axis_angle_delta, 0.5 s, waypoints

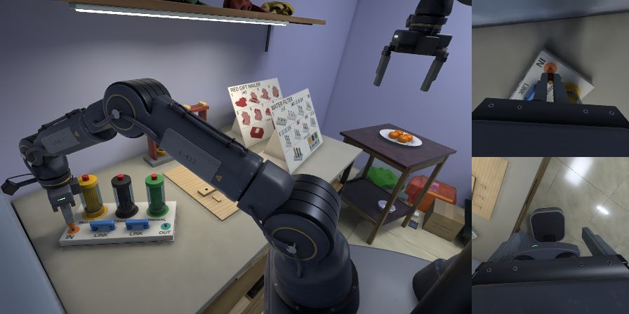R 441 -64 485, 0 0 -100, 0 -100 0, 110. L 195 779 79, 0 0 -100, 71 71 0, 9. Base. Camera -250 300 603, 86 6 -50, 12 -99 8

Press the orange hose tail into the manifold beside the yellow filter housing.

right position: 0.0 0.0 0.0; rotation: 0.71 -0.70 -0.05 0.1
left position: 0.0 0.0 -2.4; rotation: -0.37 0.28 -0.89 0.4; gripper: 0.0
base: 0.0 0.0 0.0
